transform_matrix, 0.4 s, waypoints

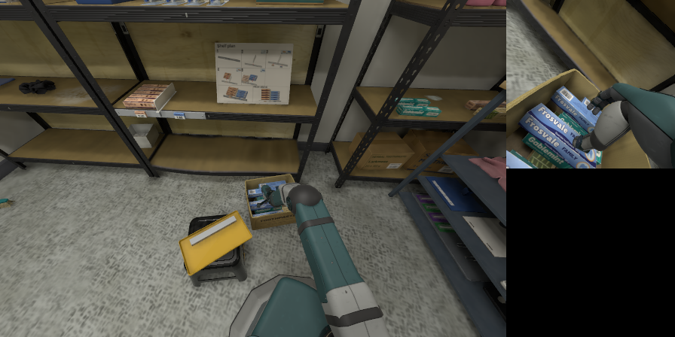R 515 491 206, 9 10 -99, 69 71 14, 57, tips 15 11 125, 21 83 126, 4 83 126. Base. Head 35 49. Camera 4 218 1129, 54 38 -75, 58 -81 0
matrix: -0.714 0.694 0.095 0.515 0.700 0.707 0.104 0.491 0.005 0.140 -0.990 0.206; gripper: 0.057; thumb: 0.015 0.011 0.125; index: 0.021 0.083 0.126; middle: 0.004 0.083 0.126
base: 0.000 0.000 0.000
head: 0.618 0.849

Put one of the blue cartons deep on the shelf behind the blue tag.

matrix: -0.692 0.715 -0.102 0.518 0.722 0.689 -0.070 0.493 0.020 -0.122 -0.992 0.110; index: 0.021 0.084 0.126; middle: 0.004 0.084 0.126
head: 0.617 0.849
